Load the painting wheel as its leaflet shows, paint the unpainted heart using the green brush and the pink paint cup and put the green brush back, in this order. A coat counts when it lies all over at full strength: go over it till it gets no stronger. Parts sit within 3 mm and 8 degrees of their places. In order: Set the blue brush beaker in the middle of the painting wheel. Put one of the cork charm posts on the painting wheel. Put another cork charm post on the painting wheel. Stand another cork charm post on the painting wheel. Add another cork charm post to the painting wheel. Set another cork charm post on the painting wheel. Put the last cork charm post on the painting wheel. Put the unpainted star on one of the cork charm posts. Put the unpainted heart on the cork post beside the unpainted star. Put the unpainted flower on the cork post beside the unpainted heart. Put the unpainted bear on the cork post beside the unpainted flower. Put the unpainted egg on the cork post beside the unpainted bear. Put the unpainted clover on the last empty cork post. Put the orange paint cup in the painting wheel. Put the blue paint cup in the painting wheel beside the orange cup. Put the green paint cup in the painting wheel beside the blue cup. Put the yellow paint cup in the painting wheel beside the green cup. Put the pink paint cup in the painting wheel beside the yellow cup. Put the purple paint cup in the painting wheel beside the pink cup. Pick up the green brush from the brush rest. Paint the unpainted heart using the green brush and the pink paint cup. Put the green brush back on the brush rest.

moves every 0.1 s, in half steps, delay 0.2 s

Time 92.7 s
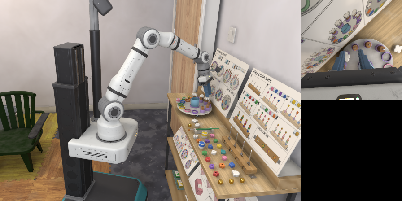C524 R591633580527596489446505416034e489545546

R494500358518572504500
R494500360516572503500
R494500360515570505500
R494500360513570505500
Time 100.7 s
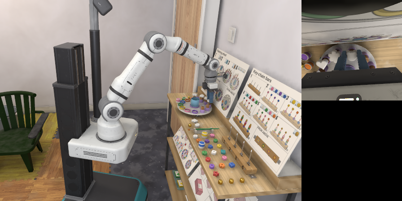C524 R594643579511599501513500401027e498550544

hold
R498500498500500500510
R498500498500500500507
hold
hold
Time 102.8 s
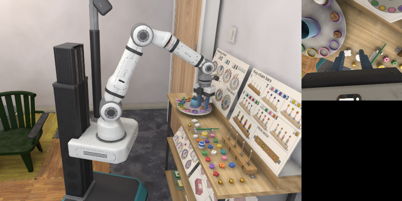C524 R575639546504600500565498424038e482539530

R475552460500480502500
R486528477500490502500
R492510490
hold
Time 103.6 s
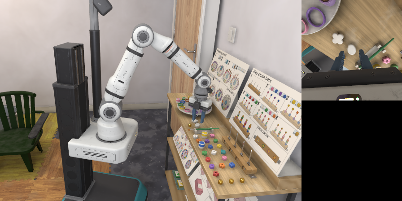C524 R568652534500600500580500440038e483540526

R499542496500496500481
R498532498
R496516497
hold
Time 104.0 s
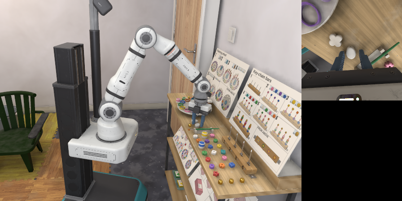C524 R568659533501600500582499443038e487542526

hold
hold
hold
R500494498
R504478503500504500500
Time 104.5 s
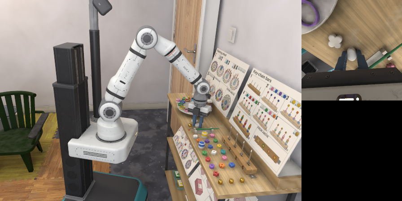C524 R568660533501600500582499443025e488542526

R511446518500516500500
R520422541500530500500
R533412560500544500500
R540418574500554500500
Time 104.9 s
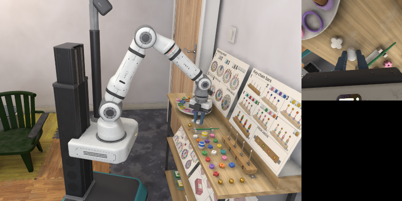C524 R570653536501600499578499437025e486541527

R544436583502562500500
R549454590502566500500
R551476590500566500500
R546496585500562500500
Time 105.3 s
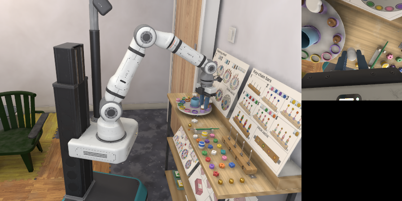C524 R579638552500600499548499412025e486541531

R532514562502546498500
R517520534502530498500
R505514513
hold
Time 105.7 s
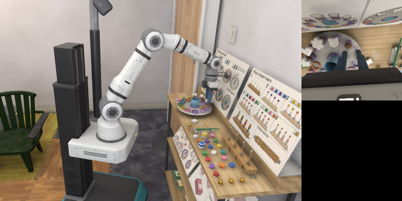C524 R587638567500600499512499401025e494546539

hold
hold
R496504497
R496508499
R496510499500498500500
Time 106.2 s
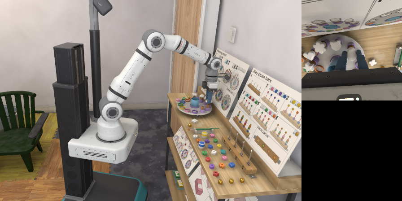C524 R588639569501600500508500400025e496547540

R498510500
R498510498
R496510497
R496510497
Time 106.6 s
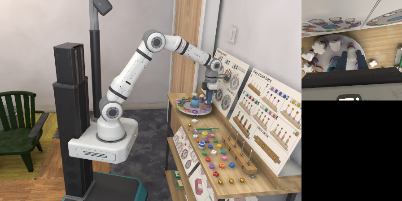C524 R588641569500600500509499400025e496548540

R496508499
R498508500
R498506498
R496504497
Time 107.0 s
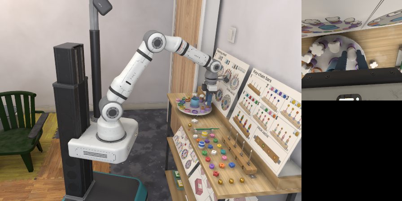C524 R588643569500600500509499400025e497548540

R496502497
hold
hold
hold
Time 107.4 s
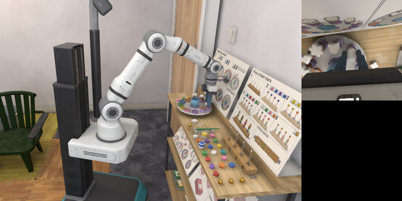C524 R588643569501600500509500400025e497548540

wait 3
R496502497500500500510
R496502497500500500509
hold
hold
R496494499
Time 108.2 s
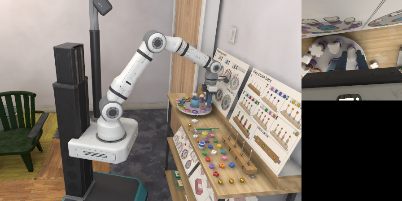C524 R588644569501600500509500400028e497548540

R496480497
R490468490500494500508
R477468475500484498500
R461476459500474500500
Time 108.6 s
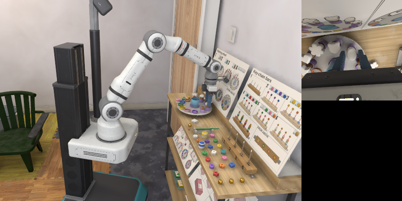C524 R588642569500600499509499400034e497548540

R453488452500466500500
R450498447500462500500
R448506444500462500500
R448518444500464500500
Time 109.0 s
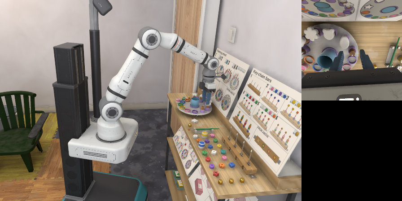C524 R582637562501600499525499403042e490543536

R448542444500464500500
R453560450500466500500
R463558462500474500500
R477542475500484500500
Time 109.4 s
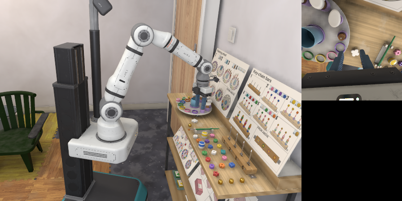C524 R572642551501600500550499413042e482540531

R486520487
hold
hold
hold
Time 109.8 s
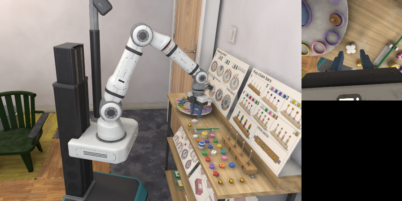C524 R567651546501600500561499420042e482539530

R498508498500498500500
R498518498
R496530499
R496536499
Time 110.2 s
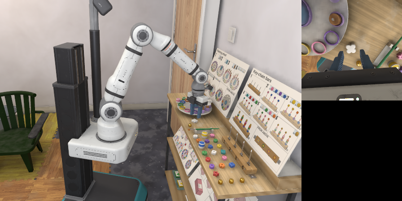C524 R566651546501600500561499421042e482539530

R496540499
R498536498500500500481
R498522498
R496512497
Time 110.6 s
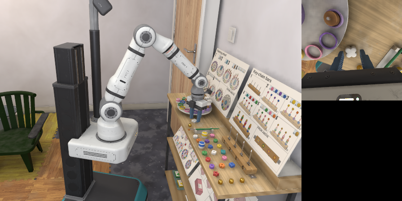C524 R566658546501600499561499421042e486541531

hold
hold
hold
hold
R497494495
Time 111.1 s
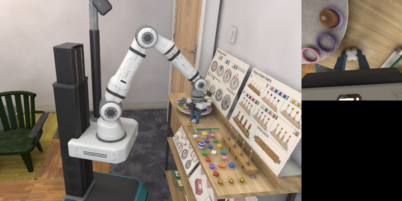C524 R566660546501600500561499421028e487542531

R498478498
R503446505500496500500
R509420514500492500500
R523414529500486500500
R534422544500480500500
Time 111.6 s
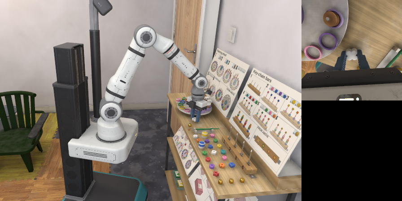C524 R567656546501600499562499422028e485541531

R545440558502474500500
R547456561502472500500
R535486546500478500500
R521510527500486500500
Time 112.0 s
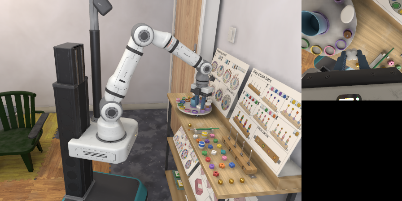C524 R574639555501600499572499430028e483540533

R508516512
hold
hold
hold
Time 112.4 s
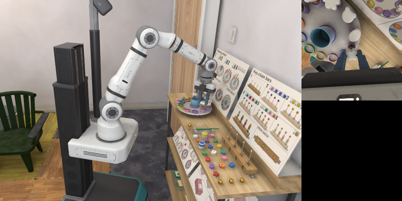C524 R579639562500600499579499439028e489543536

R496502497
R496506497
R496510497500498498500
R496512497
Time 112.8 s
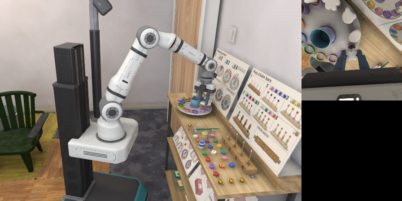C524 R579639562500600499579499439028e489543536

R496510497
R498510500
R498510500
R498510498
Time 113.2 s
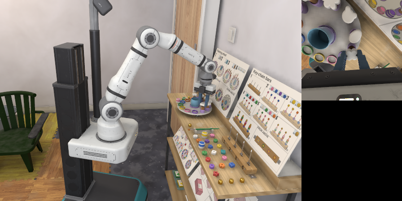C524 R579641562501600499580499440028e489543536

R496508497
hold
R496502499
hold
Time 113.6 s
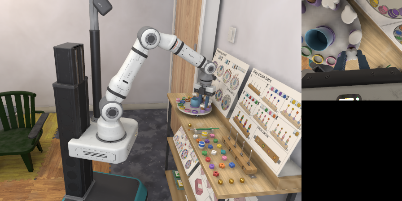C524 R579643562501600499580499440028e490544536

hold
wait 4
R498502498500500500510
R498502498500500500509
hold
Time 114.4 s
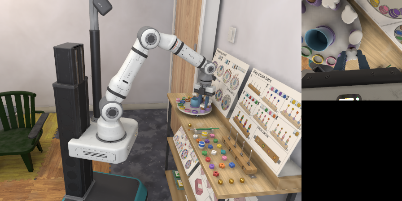C524 R579644562501600499580499440028e490544536

hold
R496494497
R496478499
R496468507502500500503
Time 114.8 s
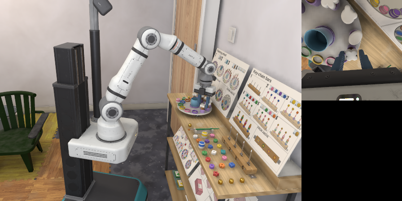C524 R579644562501600499580499440037e490544537

R494468529
R490480557
R489490585
R486498599
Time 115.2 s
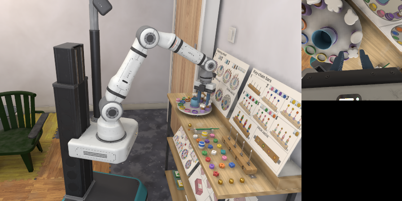C524 R579639565501600500580499439040e488543537

R487500605
R486500607500500500500
R486500607
R486500607
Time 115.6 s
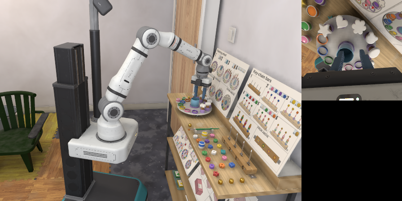C524 R577637584501600500580499440040e489545544

R484500607
R485512601
R487538583
R492556560500502500500
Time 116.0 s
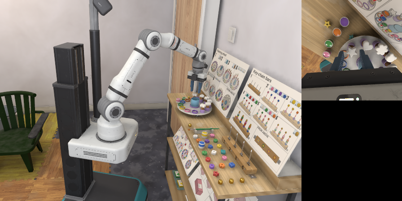C524 R575637607501600499580499439040e492549555

R494556531
R496540509
R496520497
hold
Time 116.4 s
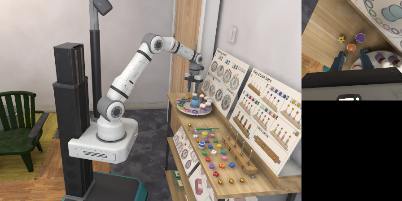C524 R573647620500600499579499439040e496555563

hold
hold
R497512495
R499528494
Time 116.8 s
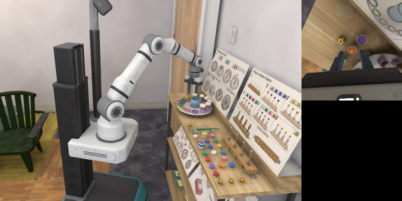C524 R573649620501600499579499439040e496556564

R499540494
R499542496500500498484
R496532497
R496516497
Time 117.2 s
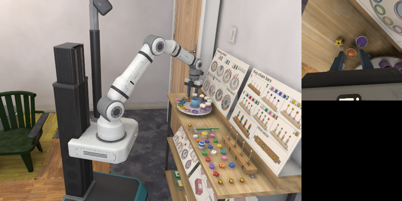C524 R574655620500600499579499439040e498557564

hold
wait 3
R496490499
R496472499
R496444499
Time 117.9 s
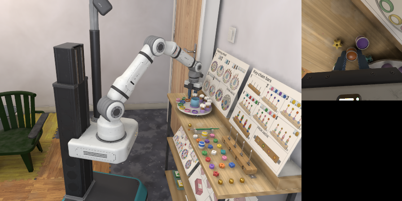C524 R574658619501600499579499439027e499558565

R495422495
R489412483
R480414467
R465434442
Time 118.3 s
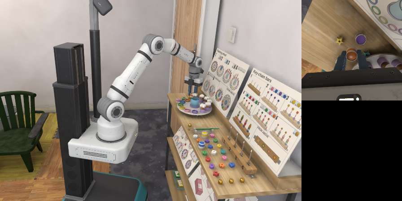C524 R573649619501600499579499439027e496555563

R454460423
R456492426
R465516444
R480530467500500502500
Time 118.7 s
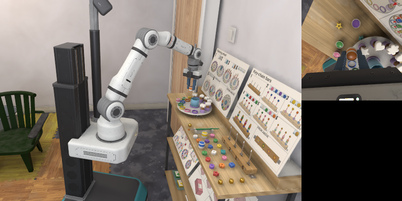C524 R568635609501600500579499439027e487546554

R491528486
R496518497
hold
hold
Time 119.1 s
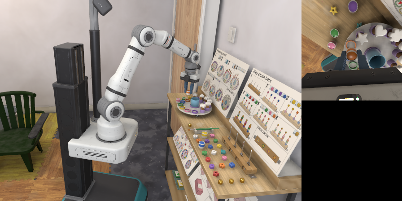C524 R564639601501600500579499439027e484544550

hold
R496512499
R498524502
R498536502
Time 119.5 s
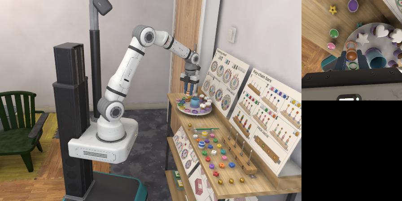C524 R563640601501600500579499439027e484544550

R498538502
R496530499
R496520499
R496514499
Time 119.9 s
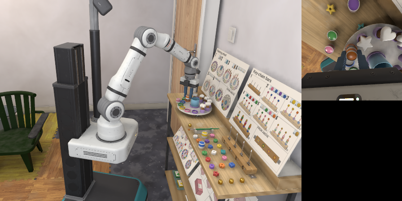C524 R564647602500600500579499439027e486545551

R498512500
R498508498
R496502497
hold
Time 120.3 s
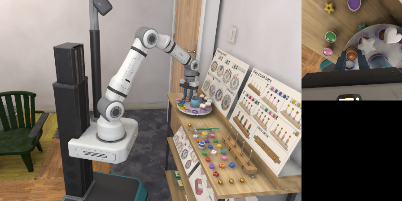C524 R564650602501600500579499439027e487546552

hold
R496500499500500500509
hold
hold
hold
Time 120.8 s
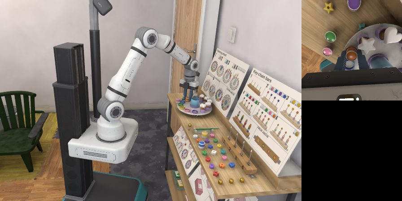C524 R563650602501600499579499439027e487546552

R498498498
R498484498
R498464498
R496434491
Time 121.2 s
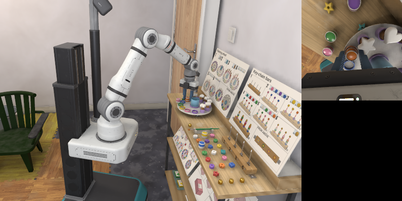C524 R563650602500600499579499439036e487546552

R497418477
R498432442
R498462412500502500500
R497488393500504500500
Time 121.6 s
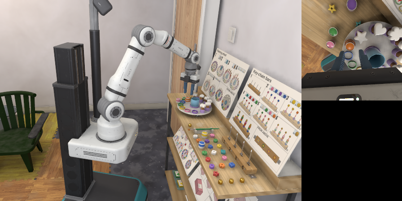C524 R563637599501600500579499439036e483543549

R498496389500504500500
R499500385500504500500
R497500385500504500500
R497500385
